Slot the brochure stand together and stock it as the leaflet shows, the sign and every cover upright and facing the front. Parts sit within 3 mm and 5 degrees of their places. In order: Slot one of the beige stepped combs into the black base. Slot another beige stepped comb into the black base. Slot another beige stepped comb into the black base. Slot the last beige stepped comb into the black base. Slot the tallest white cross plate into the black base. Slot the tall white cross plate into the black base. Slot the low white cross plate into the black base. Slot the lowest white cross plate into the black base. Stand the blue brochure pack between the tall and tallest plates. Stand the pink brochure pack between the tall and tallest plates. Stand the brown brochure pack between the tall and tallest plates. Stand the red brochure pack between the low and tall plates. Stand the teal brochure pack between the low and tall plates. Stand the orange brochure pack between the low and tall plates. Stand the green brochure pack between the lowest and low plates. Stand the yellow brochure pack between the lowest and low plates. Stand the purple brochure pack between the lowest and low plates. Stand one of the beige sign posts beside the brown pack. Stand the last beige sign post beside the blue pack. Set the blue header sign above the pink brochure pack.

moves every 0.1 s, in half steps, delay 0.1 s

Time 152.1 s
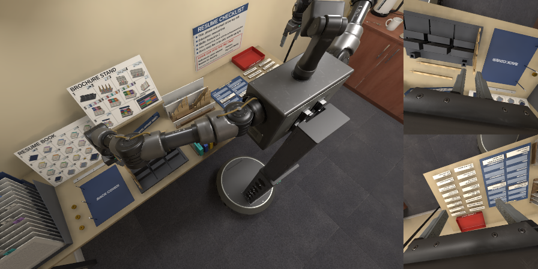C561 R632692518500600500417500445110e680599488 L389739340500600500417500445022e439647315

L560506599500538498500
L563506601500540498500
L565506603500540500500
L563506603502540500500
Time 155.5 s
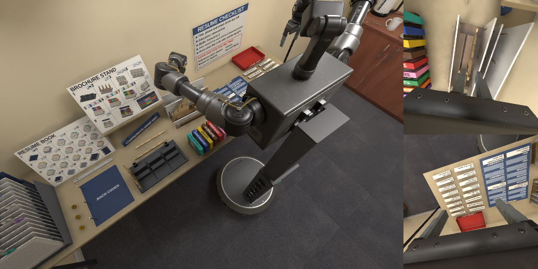C561 R632692518500600500417500445110e680599488 L461746459500600500448500585022e457649405

L500540498498500500500
L500552500
L500558500
L500556500
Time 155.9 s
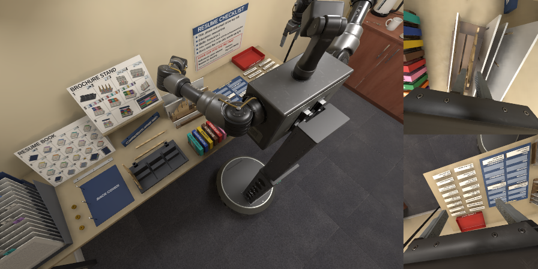C561 R632692518500600500417500445110e680599488 L461754459500600499448501585022e459654406

L500540500
L500524500
hold
L500502498
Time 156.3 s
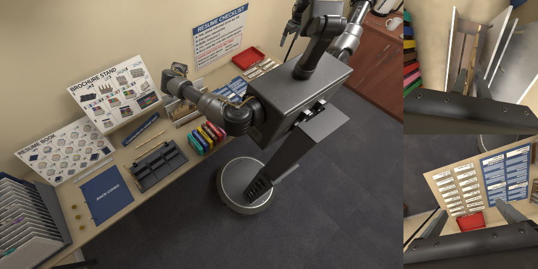C561 R632692518500600500417500445110e680599488 L461763459500600499448501585022e462661408

L500500498500500500478
hold
L500500500
hold
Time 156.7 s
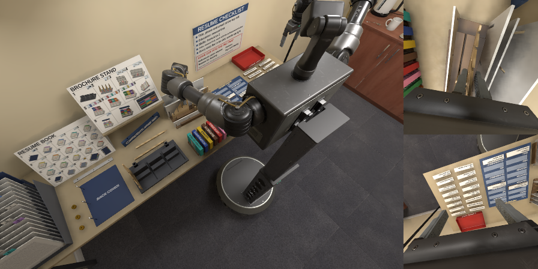C561 R632692518500600500417500445110e680599488 L461764459500600499448501585011e462661408

hold
hold
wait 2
L508496503
L515486509
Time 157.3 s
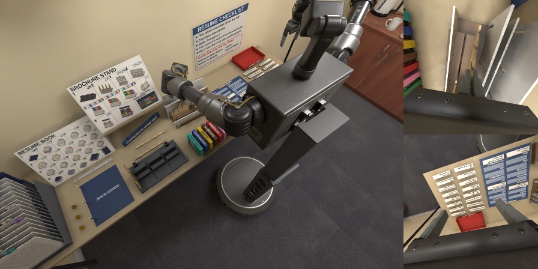C561 R632692518500600500417500445110e680599488 L461764459500600499448500585004e462661408

L513464507
L506438501e486454495
L500414498e479438488
L496404494500498498500e478432480
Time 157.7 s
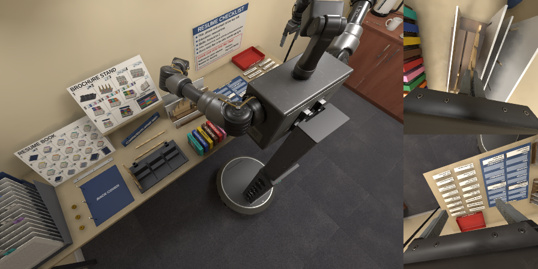C561 R632692519500600500417500445110e680599488 L463754460499600499448500585004e461656408

L488424477500490498500
L478454458500482500500
L464480431500470498500
L452494408500460498500
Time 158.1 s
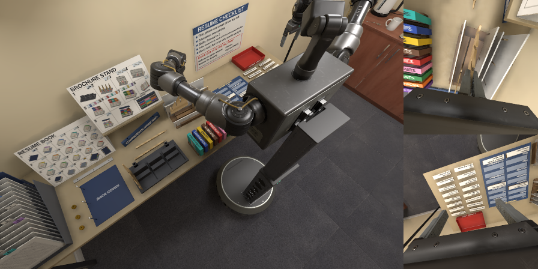C561 R632692518500600500417500445110e680599488 L460740454500600500440500580004e454645401

L445500392500454498500
Re500500500 L443500388500452500500e447498390
L442500386500450500500e455498387
L445498390500452498500e463500389
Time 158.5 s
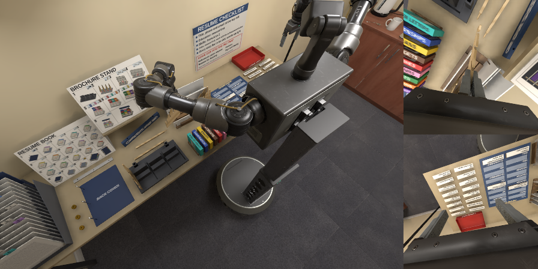C561 R631692518500600500417500445110e680599488 L448740431500600501416500554004e441645379

L443498390500452498500e472500384
L443500390502452500500e480500381
L442502386500450500500e488500385
L443500388500450500500
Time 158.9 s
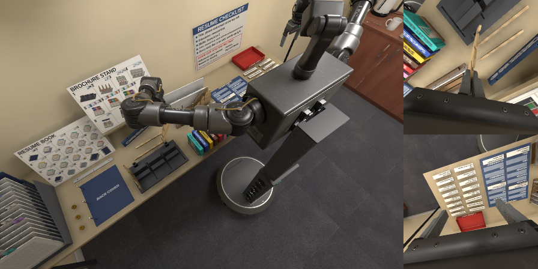C561 R632692519500600500417500445110e680599488 L436740406501600502402500520004e435645353

L443498390500452500500
L445500390500452500500
L443500388500450502500
L443500390500452502500
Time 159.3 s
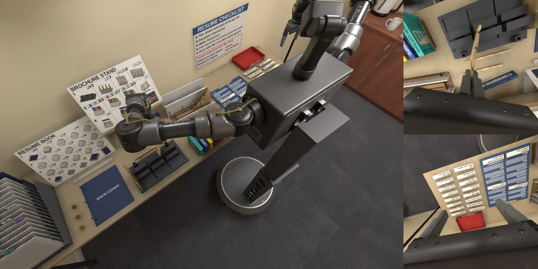C561 R632692518500600500417500445110e680599488 L423740382500600502402500482004e435646329

L443500390500454500500
L445500392500454500500
L455498411500460502500
L464500433500470502500
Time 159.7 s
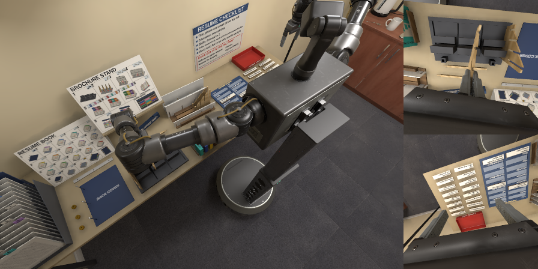C561 R632692518500600500417500445110e680599488 L411740358499600503414500449004e440646311

L478504458500480500500
L490508481500490500500
L495506492
hold
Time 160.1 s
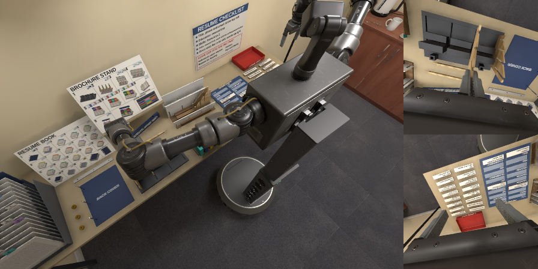C561 R632692518500600500417500445110e680599488 L407741350498600503421500439004e443647305

hold
hold
hold
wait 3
L502512502
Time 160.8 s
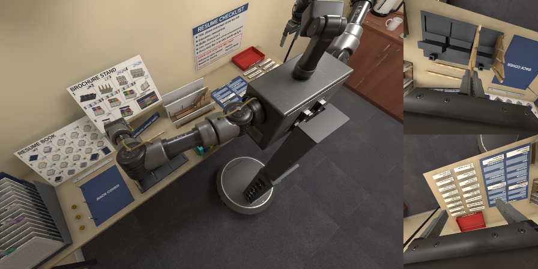C561 R632692518500600500417500445110e680599488 L407741350498600503421500439004e443647305

L504528504
L504548502
L502560500e492508521
L500564500
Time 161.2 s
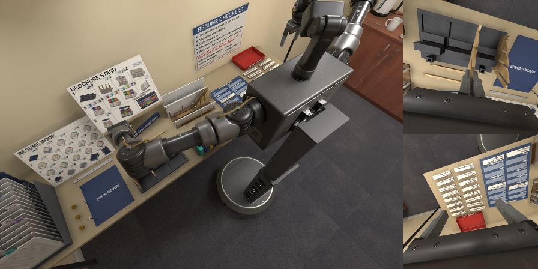C561 R632692518500600500417500445110e680599488 L408749351498600503421500439004e442648307

L498560500
L502542500
L502522500
L500510500
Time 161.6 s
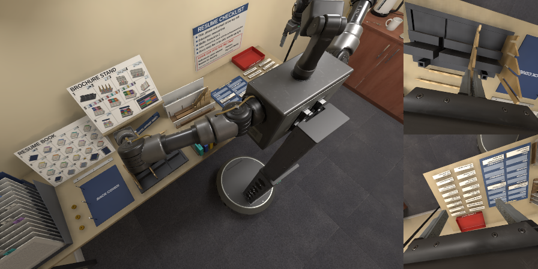C561 R631692518500600500417500445110e680599488 L407760351498600503421500439004e440651312

L498506500
L496502502
L492502503
L490502505
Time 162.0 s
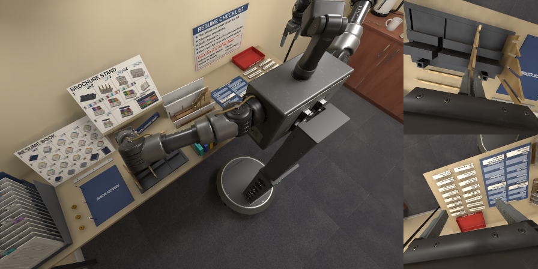C561 R632692518500600500417500445110e680599488 L407761351499600502421500439004e440652314

L490502505
L490502505
L494502500
L502500496
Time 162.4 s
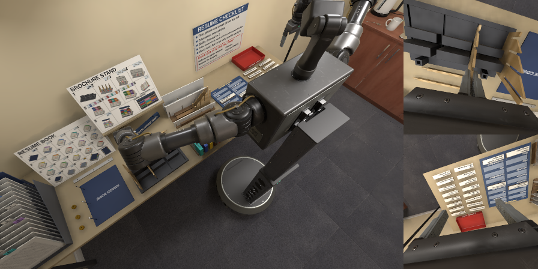C561 R632692518500600500417500445110e680599488 L405762352499600503421501439004e439653315

L509500491
L515502487
L515502489
L508502495498500498500
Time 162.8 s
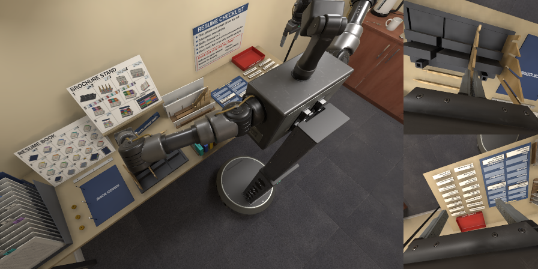C561 R632692518500600500417500445110e680599488 L407762350498600503421500439004e440652313

L500504502496500496500
L496510504
L497510506496500496500
L498506504
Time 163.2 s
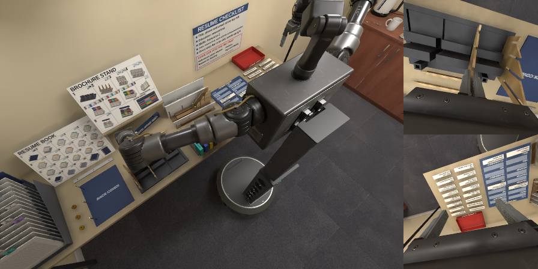C561 R632692518500600500417500445110e680599488 L407764351499600501421500439004e439653315

L500504502
L500502500
hold
hold
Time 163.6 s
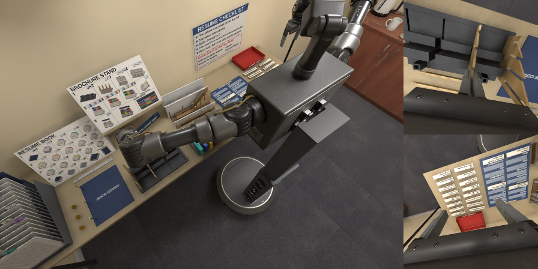C561 R632692518500600500417500445110e680599488 L407764351500600500421500439004e439654317

hold
L500502500500500500510
L500502500500500500505
hold
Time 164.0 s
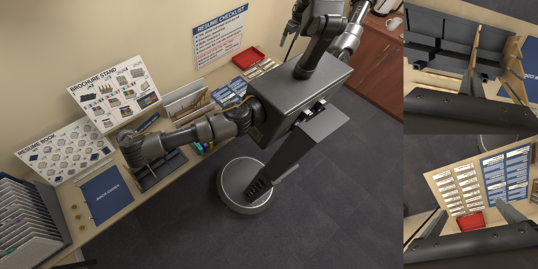C561 R632692518500600500417500445110e680599488 L407764351500600499421500439008e439654317

L500500500
hold
hold
L500500500500500500514
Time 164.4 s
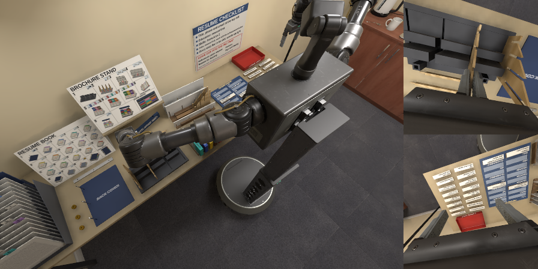C561 R632692518500600500417500445110e680599488 L407764351500600499421500439008e439654317

hold
L500500500
hold
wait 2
L500494500
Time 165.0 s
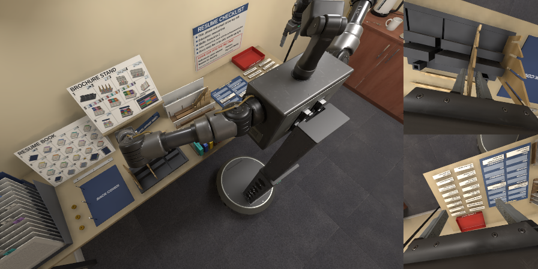C561 R632692518500600500417500445110e680599488 L407764351500600499421500439022e439654318

L500486500
L500462500
L500430500
L502406500
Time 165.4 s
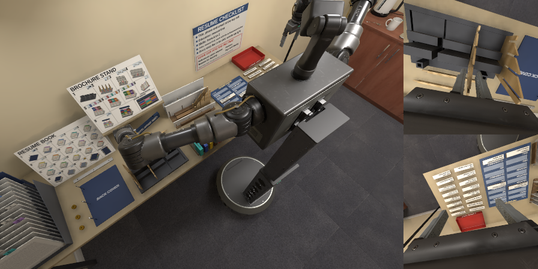C561 R632692518500600500417500445110e680599488 L407758351500600499421500439022e439652316

L502394500
L507406507500502500500
L514432519500508500500
L529464538498516498500
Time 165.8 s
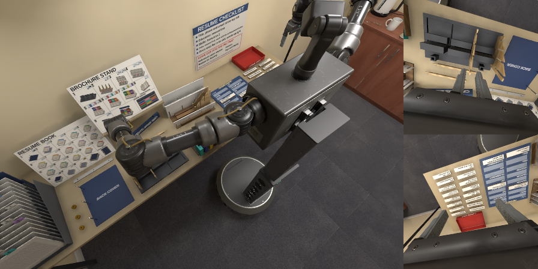C561 R632692518500600500417500445110e680599488 L408738352499600500420500440022e441646308

L547488562498524498500e486490529
L561504581500530500500e482492544
L568508591500534500500e481496558
L574510592500536498500e482500568
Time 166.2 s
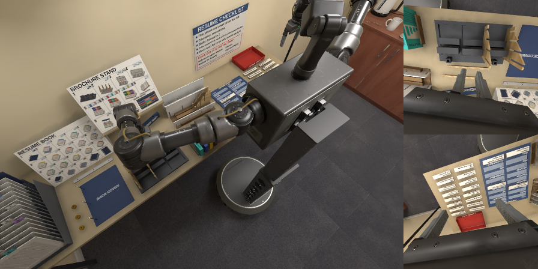C561 R632692518500600500417500445110e680599488 L418735366499600500410499456022e439644313

L576508594500538498500e484500578
L574510592500538500500e483500586
L572510592500536500500
L574510596500538500500
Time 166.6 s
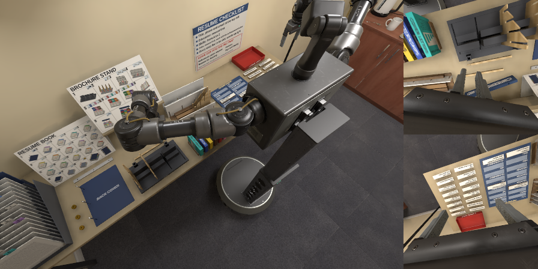C561 R632692518500600500417500445110e680599488 L435738387499600499401499483022e435644330

L574508596502538498500
L576508596502538498500
L574508594500536500500e511504613
L574510594500536500500e522500615
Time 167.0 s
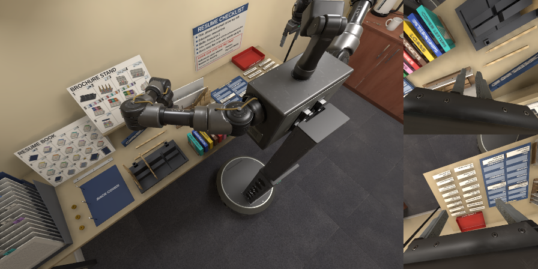C561 R632692518500600500417500445110e680599488 L451740408500600500401500512022e435646352

L572508592500536500500
L572508594502538500500
L574512592500538500500
L574508592500536500500
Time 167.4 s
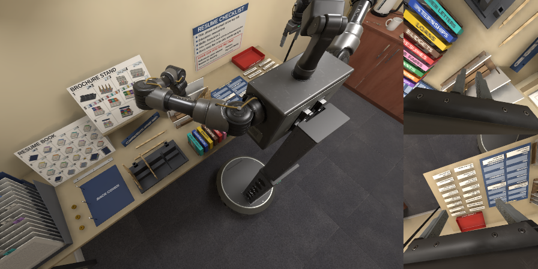C561 R632692518500600500417500445110e680599488 L466742429499600500408500539022e441647377

L574508594500538500500e559504604
L574508596502538500500e564500597
L574508596502538500500e572506596
L574510592500536500500e580506590
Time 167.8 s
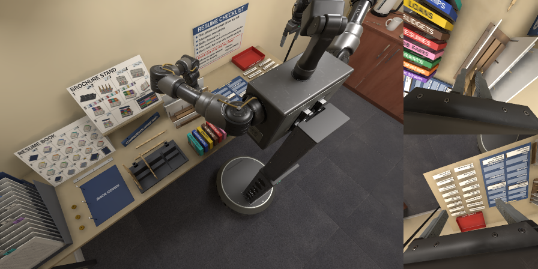C561 R632692518500600500417500445110e680599488 L483744449499600500423500563022e453648400

L572510590500536500500e585504583
L565506585502534500500
L556506570502528500500
L538504549502518500500
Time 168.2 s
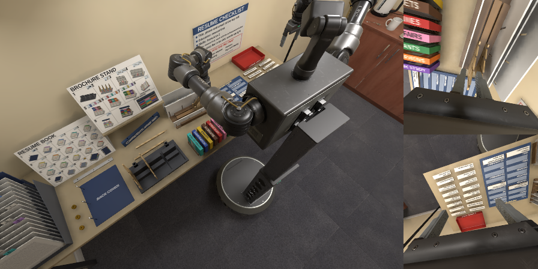C561 R632692519500600500417500445110e680599488 L498746469500600500442500581022e471650418

L520502526502510500500
L507500511
L500500502500502500500
hold
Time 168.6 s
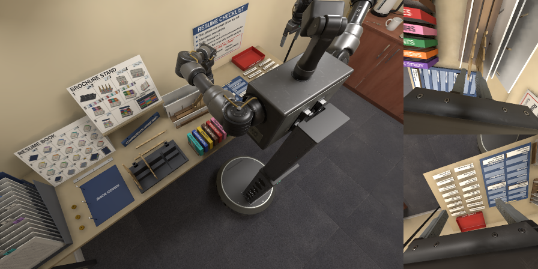C561 R632692518500600500417500445110e680599488 L502746474500600500448500585022e479651424

L500500500
hold
hold
hold
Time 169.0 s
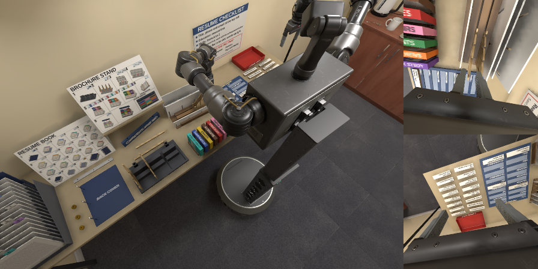C561 R632692518500600500417500445110e680599488 L502746474500600500448500585022e480651424

hold
L500510500
L502522500502498500500
L502538500
L500552500
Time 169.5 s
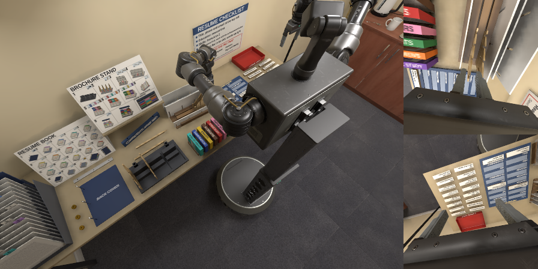C561 R632692518500600500417500445110e680599488 L502749474500600500448500585022e480652424

L500560500
L500558500
L500540500
L500524498
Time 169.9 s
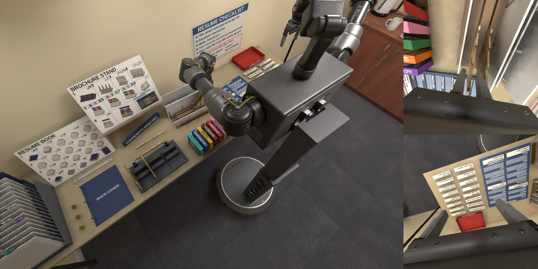C561 R632692518500600500417500445110e680599488 L502761474500600500447500585022e483661424

hold
hold
L498500500500500500478
hold
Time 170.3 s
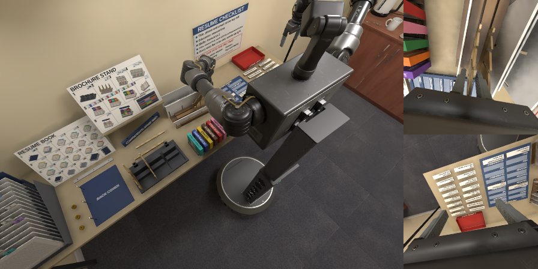C561 R632692518500600500417500445110e680599488 L502764474500600501447499585022e484663424

L500500500
hold
hold
hold
L500490500
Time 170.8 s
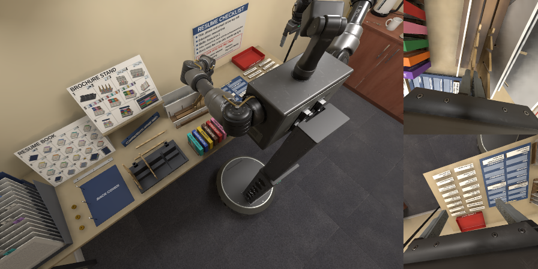C561 R632692518500600500417500445110e680599488 L502764474500600500447500585004e484663424

L500476500
L500448500e486458499
L500422500e480438496
L498410496500498500500
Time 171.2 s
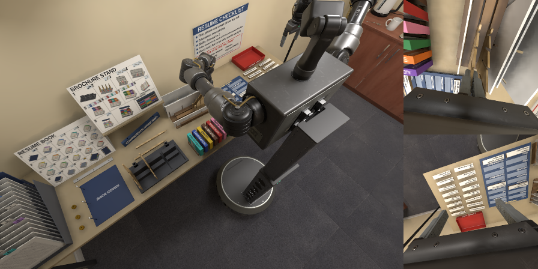C561 R632692519500600500417500445110e680599488 L502758474500600500447500585004e482659424

L493416489500496500500
L482442473500488500500
L468468454500480498500
L452488432500470498500
